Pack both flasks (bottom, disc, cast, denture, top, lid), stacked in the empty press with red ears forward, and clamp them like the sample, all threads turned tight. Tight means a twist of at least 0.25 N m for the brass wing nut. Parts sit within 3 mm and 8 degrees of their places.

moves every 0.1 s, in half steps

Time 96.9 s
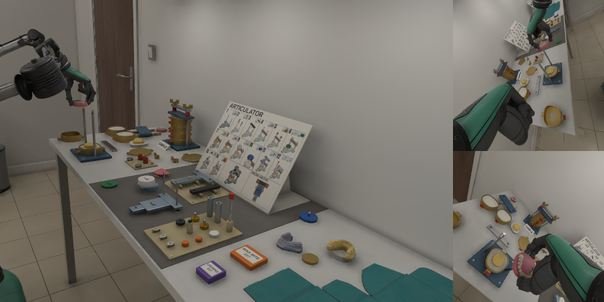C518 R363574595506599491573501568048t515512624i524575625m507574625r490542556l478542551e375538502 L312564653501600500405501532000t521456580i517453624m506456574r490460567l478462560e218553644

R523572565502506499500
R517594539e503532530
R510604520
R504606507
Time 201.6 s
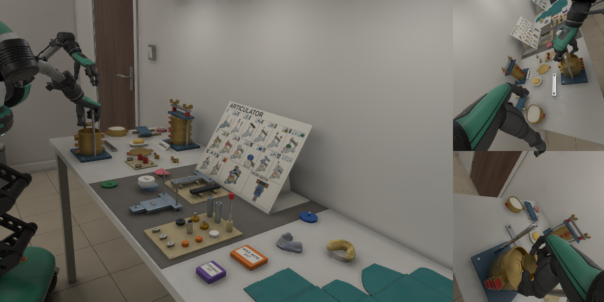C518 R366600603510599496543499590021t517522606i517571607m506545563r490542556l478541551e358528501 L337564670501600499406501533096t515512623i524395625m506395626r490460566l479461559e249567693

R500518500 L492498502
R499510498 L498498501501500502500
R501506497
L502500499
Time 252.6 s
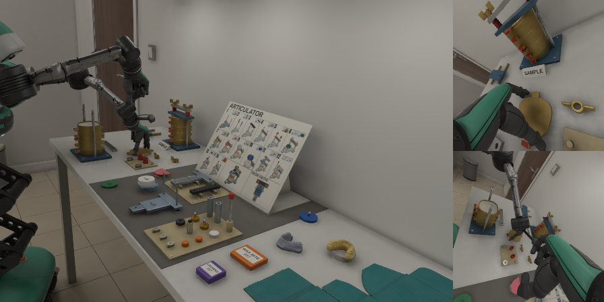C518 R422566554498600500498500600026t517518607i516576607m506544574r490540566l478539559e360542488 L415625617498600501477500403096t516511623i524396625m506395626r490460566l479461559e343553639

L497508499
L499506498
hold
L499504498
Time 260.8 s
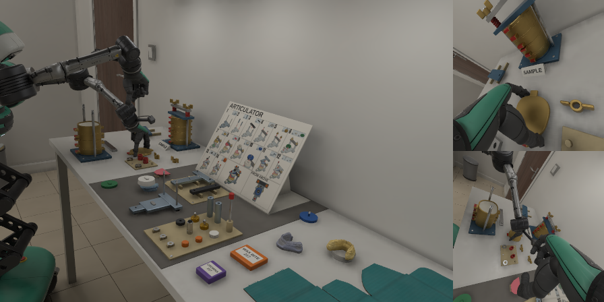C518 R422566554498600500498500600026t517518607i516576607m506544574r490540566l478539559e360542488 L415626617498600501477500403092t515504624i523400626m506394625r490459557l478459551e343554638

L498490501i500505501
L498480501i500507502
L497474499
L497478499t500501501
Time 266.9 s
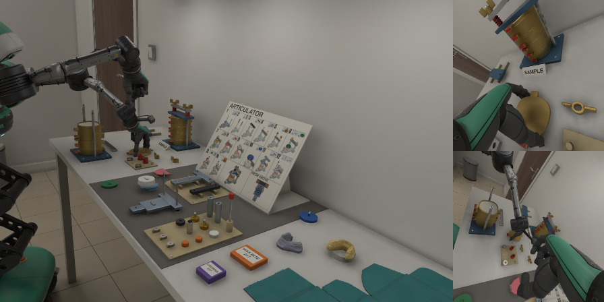C518 R422566554498600500498500600026t517518607i516576607m506544574r490540566l478539559e360542488 L415626617499600501479501402088t515504625i524404626m506399625r490458557l478459552e343555639

L498506501
L497502499
L495498498
L490486498e497484504
L487472495e495476507
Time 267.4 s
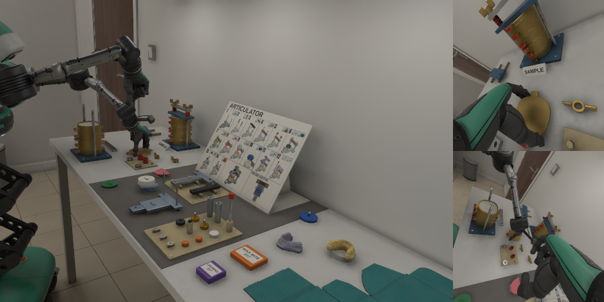C518 R423566555498600500498500600026t517518607i516576607m506544574r490540566l478539559e360542488 L414626617498600501479500402087t515504625i524405626m506399625r490458556l478458551e343554640

L481446494e491466513
L469416491e486452518
L462396490e479440521
L459394489500502500500e477440520
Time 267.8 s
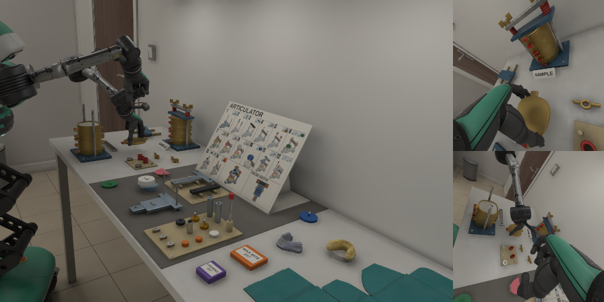C518 R422566554498600500498500600026t517518607i516576607m506544574r490540566l478539559e360542488 L408611615499600501479500402087t515504625i524405626m506399625r490458556l478458551e339544644

L459398489e477450518
L461398488499502503500e475448512
L460398486
L460398486e470444502
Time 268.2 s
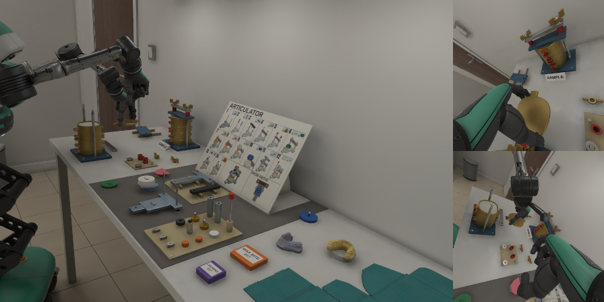C518 R422566554498600500498500600026t517518607i516576607m506544574r490540566l478539559e360542488 L401593613498600501477500403087t515504625i524404626m506399625r490458556l478458551e334533647

L455400486500502500500e463432493
L443408483e451422491
L428428480501502502500e444422490
L413454473501502502500e445438498
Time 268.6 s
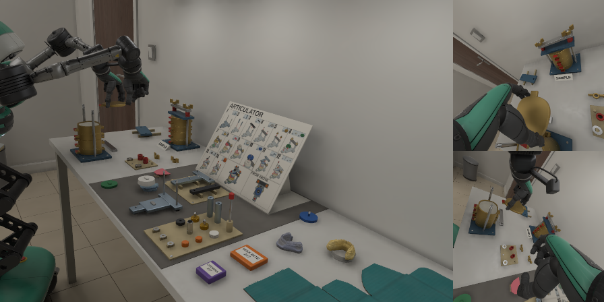C518 R422566554498600500498500600026t517518607i516576607m506544574r490540566l478539559e360542488 L388572609498600501476500403087t515504625i524404626m506399625r490458556l478458551e324518646

L404486471501504502500e459464511
L405512473e472482516
L425540479500502500500e488494512
L453570485e509510505
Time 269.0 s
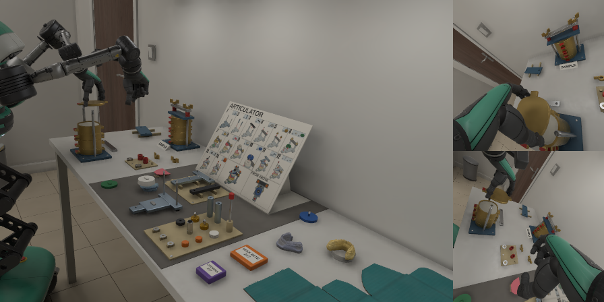C518 R422566554498600500498500600026t517518607i516576607m506544574r490540566l478539559e360542488 L371573604498600502474501403087t515504625i524405626m506399625r490458556l478458551e317513648

L476576492e520518499
L492560497e518516496
L500536500
L498520501
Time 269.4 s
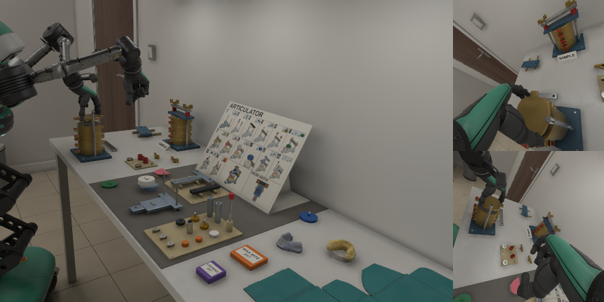C518 R423566554498600500498500600026t517518607i516576607m506544574r490540566l478539559e360542488 L366588603498600502474501404087t515504625i524404626m506399625r490458556l478458551e321516648

L497510499
L497504499
L500502500
L500500500
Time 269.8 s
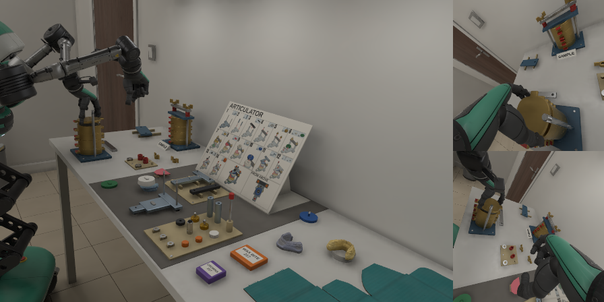C518 R422566554498600500498500600026t517518607i516576607m506544574r490540566l478539559e360542488 L366590603498600501474501404087t515504625i524405626m506399625r490458556l478458551e322516648

hold
hold
L497496499501502502500t500470501m501516500r500499500
L497498499502502504500
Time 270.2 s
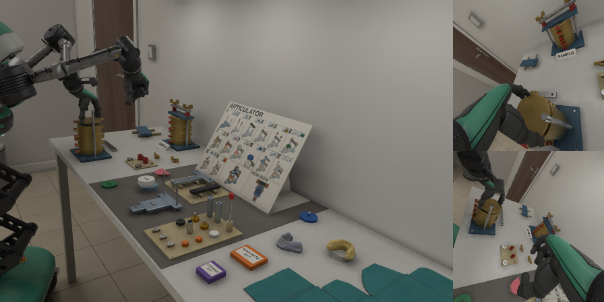C518 R422566554498600500498500600026t517518607i516576607m506544574r490540566l478539559e360542488 L366591603497600502473501404087t515504625i524405626m506399625r490457556l478458551e322517648

L500498500502500504500
L500500500502500504500
L500502500503502505500
L499506498i498515502
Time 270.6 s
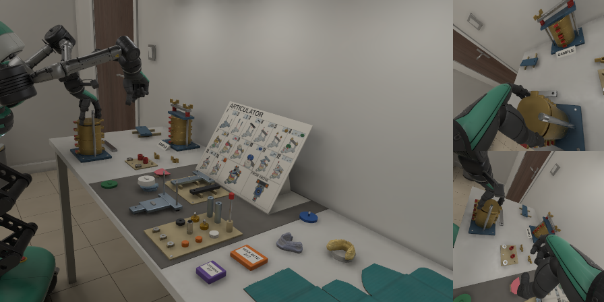C518 R422566554498600500498500600026t517518607i516576607m506544574r490540566l478539559e360542488 L366592603494600503472502404087t515504625i524405626m506399625r490457556l478458551e323517647

L499508498503500501500
L497508499
L498504501
L498504501
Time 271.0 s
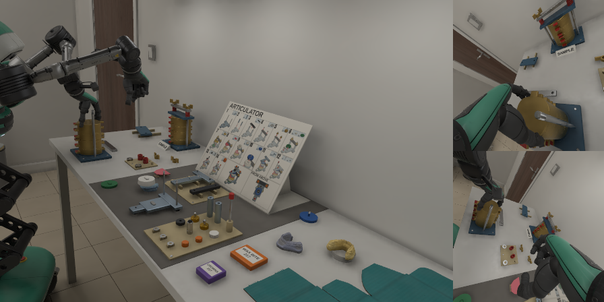C518 R422566554498600500498500600026t517518607i516576607m506544574r490540566l478539559e360542488 L366593602494600504472502404087t515505625i524405626m506399625r490457556l478458551e324518646

hold
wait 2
L500496500
hold
hold
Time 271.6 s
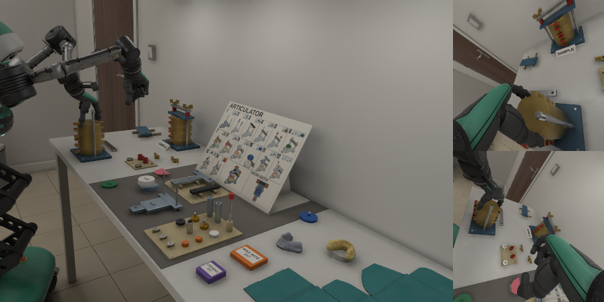C518 R422566554498600500498500600026t517518607i516576607m506544574r490540566l478539559e360542488 L366593602494600504472502404087t515505625i524405626m506399625r490457556l478458551e324518646

hold
hold
L500496500
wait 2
L498500501t501479502i498510501m501511500
Lt500494501i500503500m500503500
Lt500501500i500499500m500499500
Lt500501500i500498500m500498500
Lt500501500m500498500
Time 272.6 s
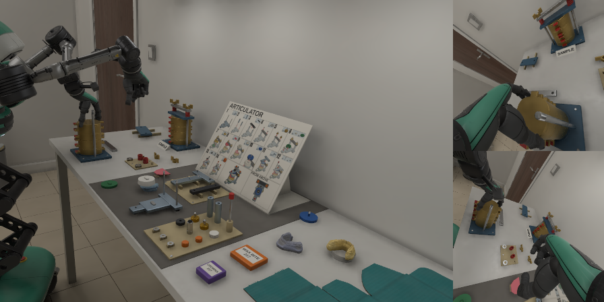C518 R422566554498600500498500600026t517518607i516576607m506544574r490540566l478539559e360542488 L366593603494600504472502404093t515508624i524402626m506397625r490457556l478458551e324518646

Lt500501500i500498500m500498500
Lt500504499i500496499m500497500r500501502l500501501
Li500494499l500502504
Lr500502506l501503504
Li500497499r500501504l501501505
hold
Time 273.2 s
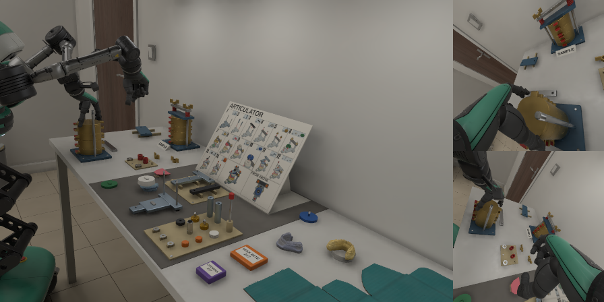C518 R422566554498600500498500600026t517518607i516576607m506544574r490540566l478539559e360542488 L366593603494600504472502404096t515511623i524396625m506394625r490459560l479461555e324518646

Lr500500502l500500503
hold
Lr500500502l500500502
Lr500500502
hold
Lr500500502
Lr500501501
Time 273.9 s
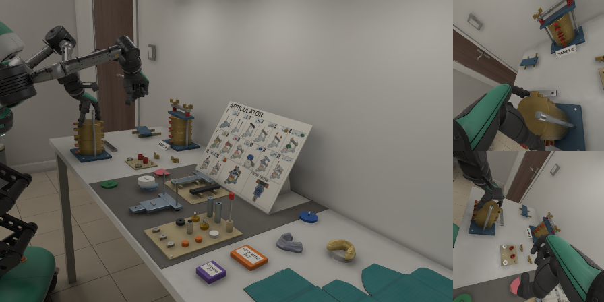C518 R422566554498600500498500600026t517518607i516576607m506544574r490540566l478539559e360542488 L366593603494600504472502404096t515512623i524400626m506394625r490459566l478461559e324518646

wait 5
L500502500
L501504502
L499500503
L498490501
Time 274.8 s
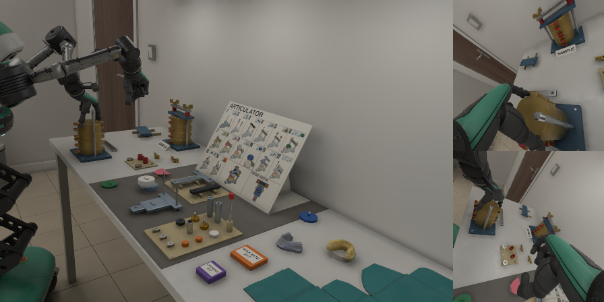C518 R422566554498600500498500600026t517518607i516576607m506544574r490540566l478539559e360542488 L366594603494600504472502404096t515512623i524400626m506394625r490460566l478461559e324518646

L500476500
L500470500
L500474500
L500480500
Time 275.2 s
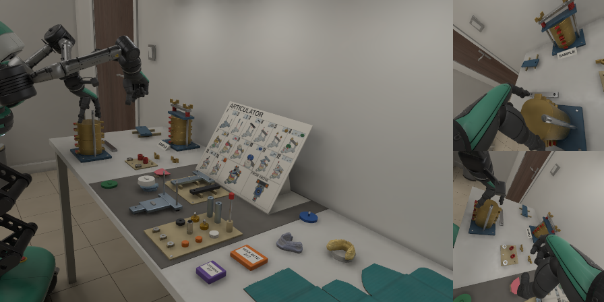C518 R422566554498600500498500600026t517518607i516576607m506544574r490540566l478539559e360542488 L366589603494600504472502404096t515512623i524400626m506394625r490460566l478461559e322517647

L500488500
L499492498
hold
hold
